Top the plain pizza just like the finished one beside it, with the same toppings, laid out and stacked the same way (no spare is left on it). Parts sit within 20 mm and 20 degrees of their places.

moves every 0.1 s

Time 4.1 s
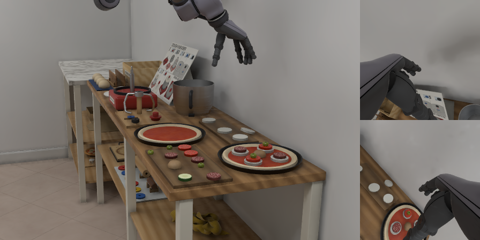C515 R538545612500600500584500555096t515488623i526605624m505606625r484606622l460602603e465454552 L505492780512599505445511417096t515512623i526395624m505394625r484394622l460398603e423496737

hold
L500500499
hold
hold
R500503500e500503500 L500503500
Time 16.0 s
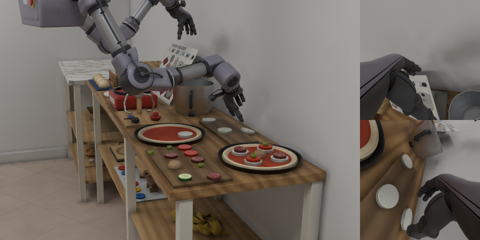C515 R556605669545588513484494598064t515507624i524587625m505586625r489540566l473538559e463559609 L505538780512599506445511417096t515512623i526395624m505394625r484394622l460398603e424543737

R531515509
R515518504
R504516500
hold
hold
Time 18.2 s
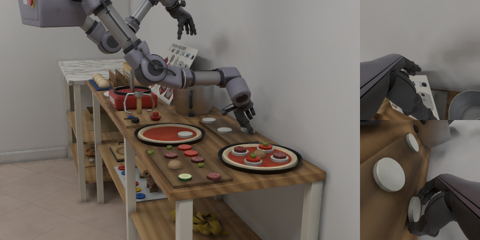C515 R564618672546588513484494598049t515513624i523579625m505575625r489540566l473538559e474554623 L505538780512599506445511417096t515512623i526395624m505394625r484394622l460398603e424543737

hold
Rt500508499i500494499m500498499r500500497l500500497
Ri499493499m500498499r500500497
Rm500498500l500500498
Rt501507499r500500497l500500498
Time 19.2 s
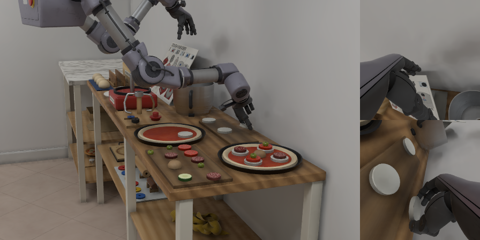C515 R563613671546588513484494599044t514516624i523579625m505572625r488541558l473539553e472556621 L505538780512599505445511417096t515512623i526395624m505394625r484394622l460398603e424543737

R497488499
R499495500
hold
hold
R493491499
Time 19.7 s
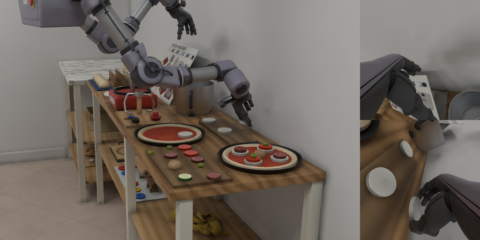C515 R562610671546588513484494598044t514516624i523579626m505572625r488542558l472539552e471556619 L505538780512599506445511417096t515512623i526395624m505394625r484394622l460398603e424543737

R484482499
R470483500
R457487502500499499500
R448493504501498497500
R446498504502497495500
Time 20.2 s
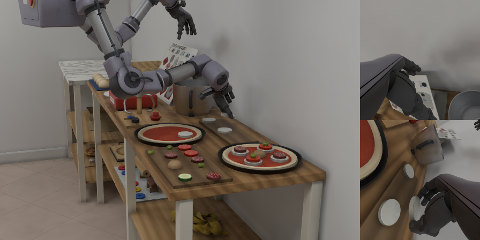C515 R542603672548586514482494598044t514516624i523579626m505572625r488542558l472539552e455562608 L505538780512599505445511417096t515512623i526395624m505394625r484394622l460398603e424543737

R447501505503495494500
R446502505504495493500
R447502505503495493500
R447502505503495494500
R449504506503495494500
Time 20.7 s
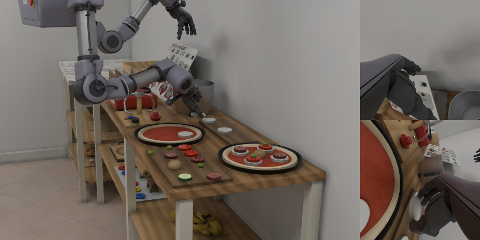C515 R513604675557579523472492596044t514516624i523579626m505572625r488542558l472539552e428567601 L505538780512599505445511417096t515512623i526395624m505394625r484394622l460398603e424543737

R450508505503495493500t502506500i499493499
R457519504503495494500
R466529503502496495500
R482529502502498497500
R495522501501499498500t501505500i500495500
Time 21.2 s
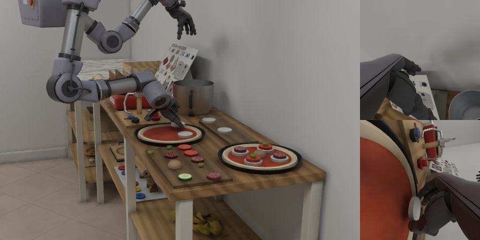C515 R496615678563572530466491593045t515515625i523578626m505572625r488542558l472539552e407566603 L505538780512599506445511417096t515512623i526395624m505394625r484394622l460398603e424543737

R500513499t500502500i500498500
R500505500t500499500i500501500
Rm500501500
R500501500t500499500i500501500m500502500
Rt500499500i500501500m500502500
Rt501497500i500503500m500504500
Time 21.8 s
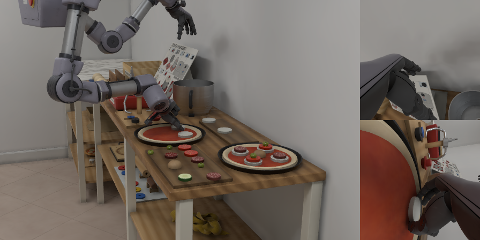C515 R496617678563571530465491593049t514513625i523580626m505574625r488542558l472539552e407566604 L505538780512599506445511417096t515512623i526395624m505394625r484394622l460398603e424543737

Rt501493500i501507500m500509501r500499502l500499502
Rt501492499i501509499m500510500r500499505l500499504
Rt501493499i501508499m500507500r500499505l500499505
Ri500501500r500499505l500499504
R500499500500500501500t502496500i500502500m500503500l500499503
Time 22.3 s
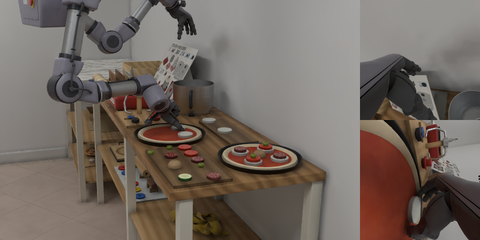C515 R496617677563572530465491593065t514506624i524587625m505584625r489540564l473538558e407566604 L505538780512599506445511417096t515512623i526395624m505394625r484394622l460398603e424543737

R501489500500500502500t502496500r500500502
R504478500499501503500i500501500r500500501l500500501
R515471498497502509500t500502500i500499500r500500501
R527471497495503514500t499504500i500498500
R538478495493504516500
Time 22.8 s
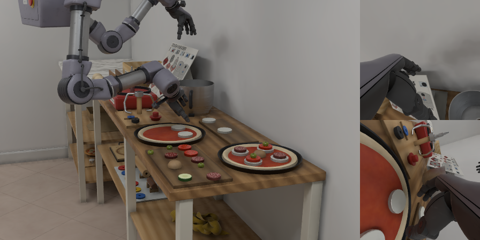C515 R504605676552582524470491595067t515505624i524587625m505587625r489540566l473538559e416567602 L505538780512599506445511417096t515512623i526395624m505394625r484394622l460398603e424543737

R542487493493504517500
R544494493493504517500
R544497493494504517500
R544499493494505517500
R545500492493505517500
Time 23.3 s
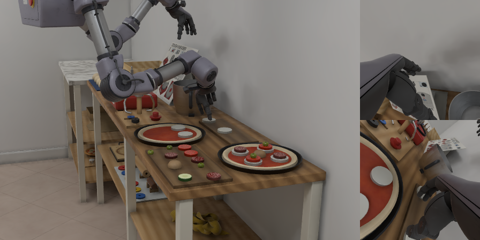C515 R526604671524597510480495598065t515506624i524587625m505587625r489540566l473538559e449564605 L505538780512599506445511417096t515512623i526395624m505394625r484394622l460398603e424543737

R544503493493504517500
R542507494494504516500
R530513496495503512500
R517518497496502509500
R506513499
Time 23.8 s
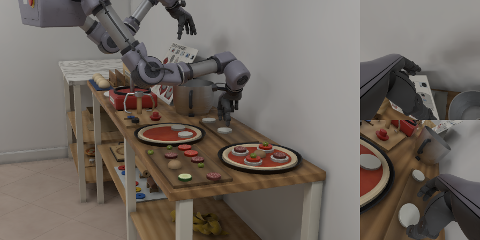C515 R542610669500600501486499599065t515506624i524587625m505587625r489540566l473538559e471556619 L505538780512599506445511417096t515512623i526395624m505394625r484394622l460398603e424543737

R501505500499501501500
hold
hold
R499508499
R498516498
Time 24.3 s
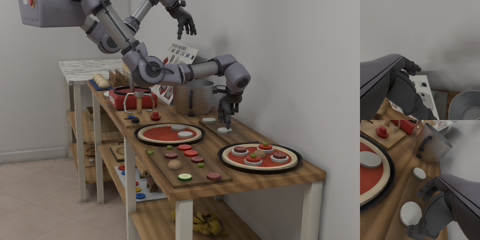C515 R541612668500600500486500599065t515506624i524587625m505587625r489540566l473538559e472556621 L505538780512599506445511417096t515512623i526395624m505394625r484394622l460398603e424543737

R498517499
R499514500t500503500i500498500m500498500
R500508501t500507500i499494500m500495500
Rt500510500i499491500m500492500
Rt500511500i499490500m500490500
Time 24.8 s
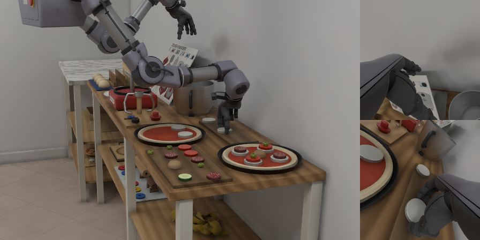C515 R541617669500600500486500599052t515514624i523580625m505581625r489540566l473538559e472556622 L505538780512599506445511417096t515512623i526395624m505394625r484394622l460398603e424543737

Rt500504500i500495500m500495500
R499501500t500500501i500500501m500501500
Rt500505500i500498500m500499500r500500499l500500499
Rt500508500m500498500r500500497l500500497
Rt500509499i500496499m500496499
Rr500500497l500500498
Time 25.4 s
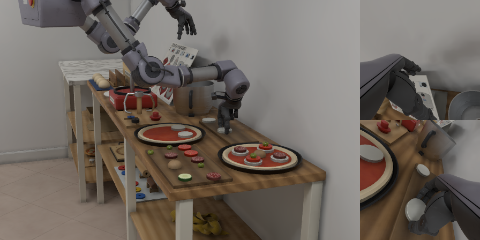C515 R541617668500600500486500599049t515515624i523578625m505579625r489540563l473538556e472556622 L505538780512599506445511417096t515512623i526395624m505394625r484394622l460398603e424543737

Rt501508499r500500497l500500498
R499499500l500500498
R499490500500499500500m500497500r500500497l500500498
R496478499500497500500
R485470495500494500500i500496500r500501498l500501498
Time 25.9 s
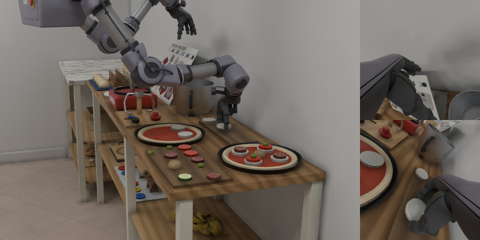C515 R539611668501600500483500599048t515516624i523578625m505578625r489540559l473538554e471556620 L505538780512599506445511417096t515512623i526395624m505394625r484394622l460398603e424543737

R470469489500491500500
R457480485500489501500
R451491483500488501500r500501499l500501499
R449498482500488501500
R447500481500488501500
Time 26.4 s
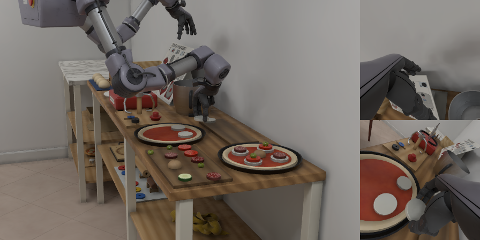C515 R515603660501600500463501593048t515516624i523578625m505578625r488542557l472539552e458560602 L505538780512599505445511417096t515512623i526395624m505394625r484394622l460398603e424543737

R448501482500489501500
R448501482500489501500
R448503482501488501500
R450507483500488501500
R457519485500489501500
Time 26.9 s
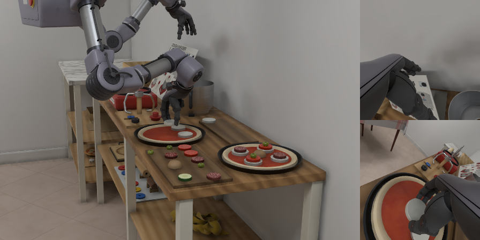C515 R488606650501600500444501583048t515516624i523578625m505578625r488542557l472539552e442557584 L505538780512599505445511417096t515512623i526395624m505394625r484394622l460398603e424543737

R467530489500491501500
R482530494500494501500
R494523498t500505500i500497500
R500513500t500502500i500499500m500499500
Rt500499500i500501500m500501500
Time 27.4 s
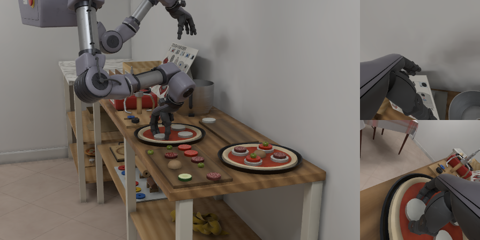C515 R481617648500600500438500579048t515515624i523578626m505578625r488542557l472539552e433561587 L505538780512599506445511417096t515512623i526395624m505394625r484394622l460398603e424543737

R500501500
Rt500499500i500501500m500501500
Rt500499500i500502500m500502500
Rt500497500i500504500m500504500
Rt500494500i501507500m500507500r500499503l500499502
Rt500493500i501507500m500507500r500499505l500499504
Rr500499506l500499505
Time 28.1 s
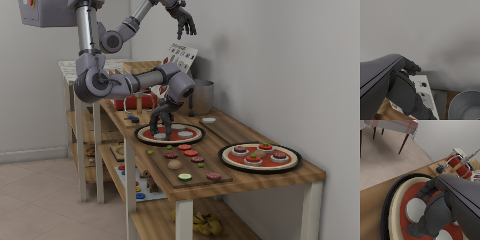C515 R481617648500600500438500579063t515508624i524586625m505586625r489541561l473538555e433561587 L505538780512599506445511417096t515512623i526395624m505394625r484394622l460398603e424543737

Rr500499505l500499505
R500499500t501496500i500503500m500504501
R500490500500501500500i500501500r500500502l500500502
R502479502500503500500t501500500i500499500m500501500r500500501l500500501
R510472511500507500500t500502500m500498500
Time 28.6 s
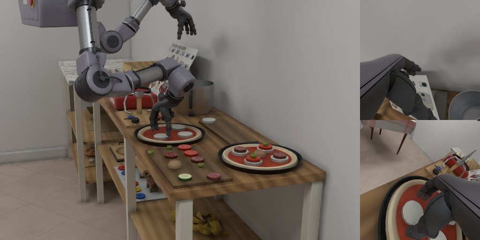C515 R482611649500600500441500581069t516505624i524588625m505589626r489540566l473538559e434559585 L505538780512599505445511417096t515512623i526395624m505394625r484394622l460398603e424543737

R518471522500512500500
R525479531500515500500m500498500
R530488536500516500500
R532495539500516500500
R532498540500515499500
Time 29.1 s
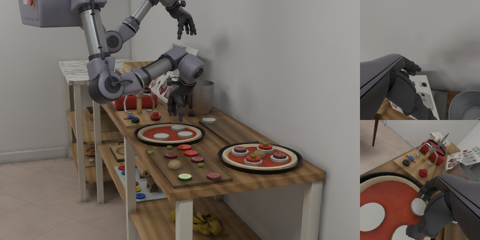C515 R497603667500600500466500594066t516506624i524587625m505587626r489540566l473538559e440565600 L505538780512599506445511417096t515512623i526395624m505394625r484394622l460398603e424543737

R532499539500515499500
R532500539500516499500
R531500538500516499500
R531500539500515499500
R532500539500515499500
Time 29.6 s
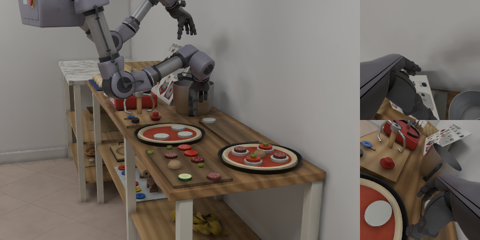C515 R514603688499600500494500600066t516506624i524587625m505587626r489540566l473538559e447567627 L505538780512599506445511417096t515512623i526395624m505394625r484394622l460398603e424543737

R533501539500516499500
R531505537500516499500
R529509535500515499500
R520515525500511499500
R511518513500507499500
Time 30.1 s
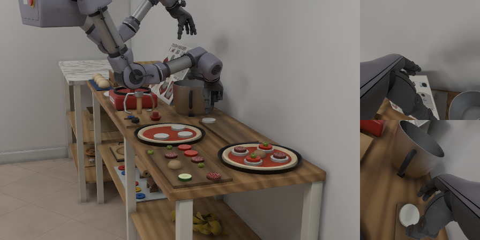C515 R528608705499600500519500598066t516506624i524587625m505587626r489540566l473538559e454562647 L505538780512599506445511417096t515512623i526395624m505394625r484394622l460398603e424543737

R504514503
R501506500500501499500
hold
hold
R499508498
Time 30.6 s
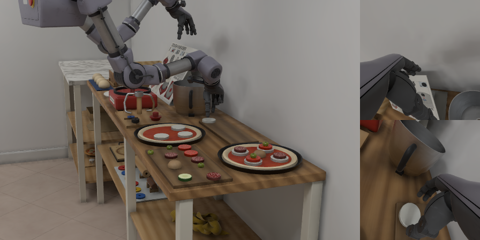C515 R529610706500600500521500598066t516506624i524587625m505587626r489540566l473538559e454562648 L505538780512599506445511417096t515512623i526395624m505394625r484394622l460398603e424543737

R498516498
R498518498
R499515499t499502500i500498500m500498500
R500509500t499505500i500495500m500495500
Rt500508500i499492500m500492500
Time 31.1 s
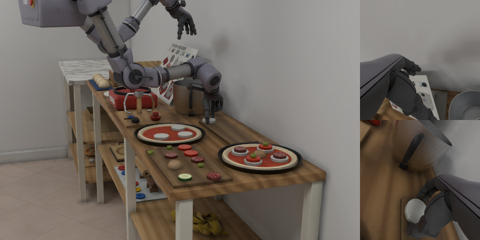C515 R528617705500600500521500598060t515509624i524583625m505584625r489540566l473538559e453562647 L505538780512599506445511417096t515512623i526395624m505394625r484394622l460398603e424543737

R500501500t500510500i499490500m500490500
Rt500510500i500495500m500495500
Rt500499500i500499500m500495500
Rt500502500i500498500m500498500
Rt501506499i500495499m500497499r500500498l500500498
R499502499500500500500t501508499i500496499r500500497
Rt501508499i500496499m500496499r500500497l500500497
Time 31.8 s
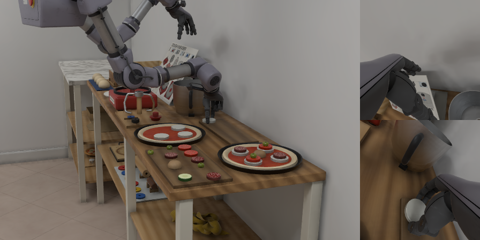C515 R528617705500600500521500598049t515513624i523577625m505577625r489540564l473538558e453562647 L505538780512599506445511417096t515512623i526395624m505394625r484394622l460398603e424543737

Ri500496500r500500497
R499499500r500500497l500500498
R499491500r500500497l500500498
R498481499
R490472494r500501498l500501498
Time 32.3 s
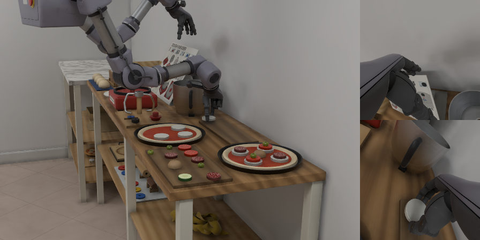C515 R528613705500600500521500598048t515514624i523577625m505577625r489540559l473538554e453563647 L505538780512599506445511417096t515512623i526395624m505394625r484394622l460398603e424543737

R479469487
R468478479
R462489475t500507500r500501499l500501499
R459496473
R458499473
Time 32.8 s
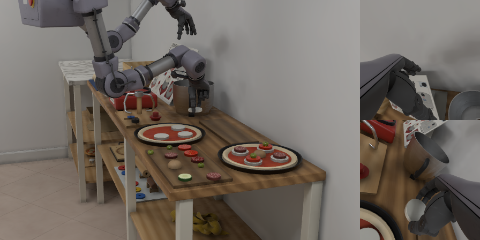C515 R511603694501600500521500598047t515514624i523577625m505577625r488542558l472539552e437569638 L505538780512599505445511417096t515512623i526395624m505394625r484394622l460398603e424543737

R457500473
R457501473
R458501473
R459501473
R459505474
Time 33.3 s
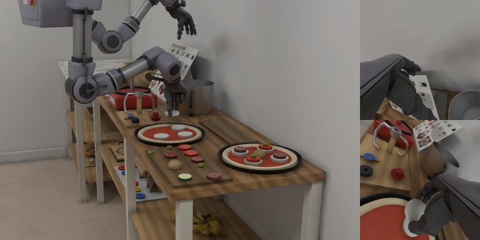C515 R488603680501600500521500598047t515514625i523577625m505577625r488542557l472539552e413570624 L505538780512599505445511417096t515512623i526395624m505394625r484394622l460398603e424543737

R461511475
R469521480
R477530485
R489528492
R497521498t501505500i500497500m500498500
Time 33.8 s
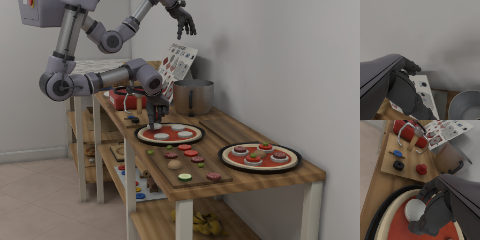C515 R473615670500600500521500598047t515514625i523577625m505577625r488542557l472539552e398565614 L505538780512599505445511417096t515512623i526395624m505394625r484394622l460398603e424543737

R500511500t500502500i500499500m500499500
R500504500t500499500i500501500m500501500
R500502500
Rt500499500i500501500m500501500
Rt500499500i500501500m500501500
Rt500496500i500504500m500503500
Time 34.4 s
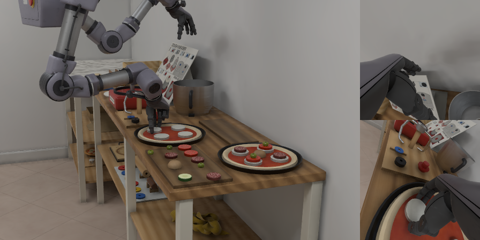C515 R474617670500600500521500598051t515513625i523578625m505579625r488542557l472539552e398565614 L505538780512599506445511417096t515512623i526395624m505394625r484394622l460398603e424543737

Rt500493500i501508500m500507500r500499502l500499502
Rt500493500i501509500m500508500r500499505l500499504
Rt500494500i501507500m500507500r500498506l500499505
Rr500499505l500499504
R499500500t501499500i500501500m500501500r500499504l500499503
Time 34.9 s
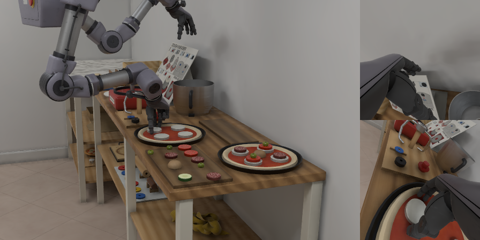C515 R474617670500600500521500598066t515507625i524588625m505587625r489540564l473538558e398565614 L505538780512599506445511417096t515512623i526395624m505394625r484394622l460398603e424543737

R499494499t501503500i500499500m500499500r500500502
R500486500t501509500i500496500m500496500r500501499l500500499
R501477500t500508500m500496500r500500497l500500497
R501472500t499499500i500499500m500499500r500500501l500500501
R500475500i500499500
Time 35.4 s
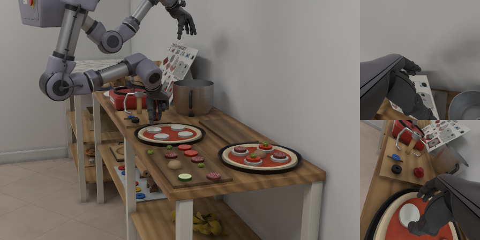C515 R473607670500600500521500598058t515512625i524585625m505584625r489540565l473537558e397565615 L505538780512599506445511417096t515512623i526395624m505394625r484394622l460398603e424543737

R500482500i500500499
R500489501t500498500i500500499
Ri500501500
hold
hold
B499501500
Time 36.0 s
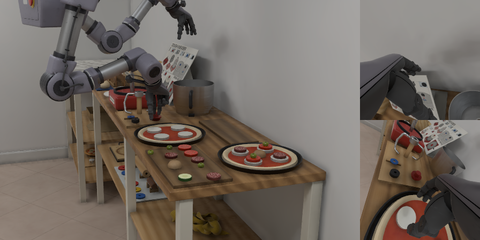C515 R473603670500600500521500598061t515509625i524585625m505584625r489540566l473537560e398566616 L505538780512599506445511417096t515512623i526395624m505394625r484394622l460398603e424543737

B493501500
B482501500
B469502500
B458503500
B448504500
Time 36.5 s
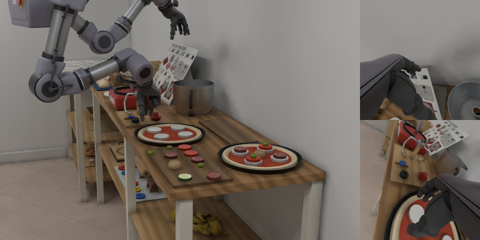C515 R463603665500600500521500598061t515509625i524585625m505584625r489540566l473537560e387566610 L495538774512599506445511417096t515512623i526395624m505394625r484394622l460398603e413543731

B441504500
B436505499
B435505499
B437504500
B442504500
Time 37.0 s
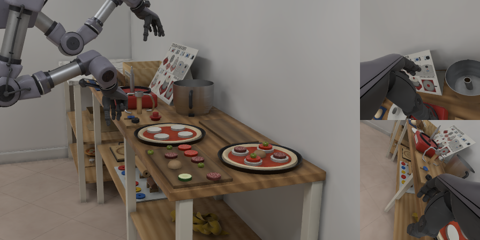C515 R433604648500600500521500598061t515509625i524585625m505584625r489540566l473537560e358566594 L466538758512599506445511417096t515512623i526395624m505394625r484394622l460398603e384543715

B451504500
B461503500
B472502500
B483501500
hold
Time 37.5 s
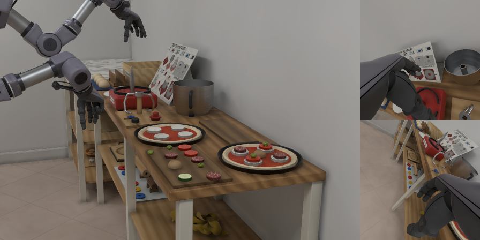C515 R416604638500600500521500598061t515509625i524585625m505584625r489540566l473537560e341566584 L448538748512599505445511417096t515512623i526395624m505394625r484394622l460398603e367543706

hold
hold
hold
hold
hold
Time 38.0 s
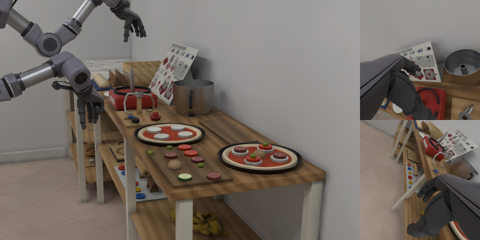C515 R417604639500600500521500598061t515509625i524585625m505584625r489540566l473537560e341566585 L449538748512599506445511417096t515512623i526395624m505394625r484394622l460398603e367543706

hold
hold
R509499492500502500500t500502499i500496500m500497500
R520499483500504500500t500504499i499494500m500496500
R532499473500510500500t500501500i500499500m500499500
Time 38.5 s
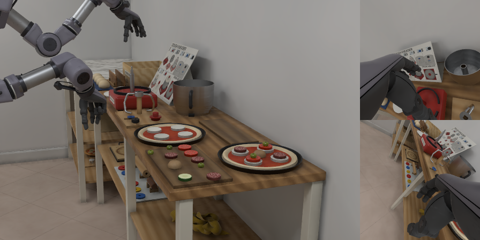C515 R421603635500600500524500597056t515511624i524582625m505582625r489540566l473537560e346566576 L449538749512599506445511417096t515512623i526395624m505394625r484394622l460398603e367543706

R537499469500515500500t500505500i500498500m500498500r500500499l500500499
R539500467500518500500t500501500r500499500l500501500
R540500466500519500500t500502500m500499500r500499500
R540500466500520499500m500499500r500500501
R540500466500520499500
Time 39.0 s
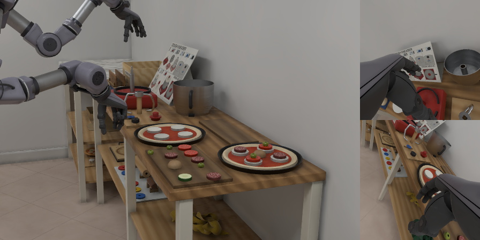C515 R442603617500600500554500584051t515514624i523580625m505580625r489539566l473538560e366556547 L449538748512599505445511417096t515512623i526395624m505394625r484394622l460398603e367543706

R540500467500519499500l500499500
R541500465500519499500
R539501466500519500500
R540501466500519500500
R540500467500519499500
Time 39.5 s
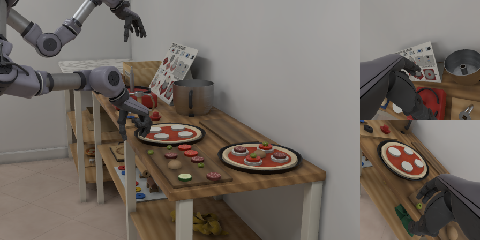C515 R463603599499600500579500561051t515514624i523580625m505580625r489540567l473537560e382542533 L449538748512599505445511417096t515512623i526395624m505394625r484394622l460398603e367543706

R540500466499520499500
R539501467499519500500
R540501467499519500500
R540503467500519499500
R538506468499519499500
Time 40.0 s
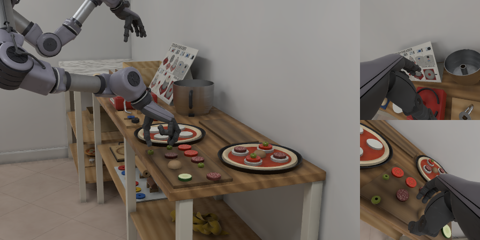C515 R485603581500600501596500529051t515514624i523580625m505580625r489540567l473537560e393538533 L449538748512599506445511417096t515512623i526395624m505394625r484394622l460398603e367543706

R528512476499515500500
R517516485499510500500
R507513494
R501506499
hold
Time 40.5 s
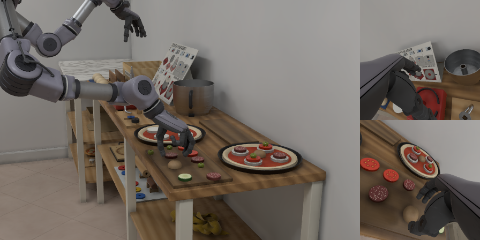C515 R494608574500600500599500514051t515514624i523580625m505580625r489540567l473537560e395544539 L449538749512599506445511417096t515512623i526395624m505394625r484394622l460398603e367543706

hold
hold
hold
R500510500
R501519499
R501522500
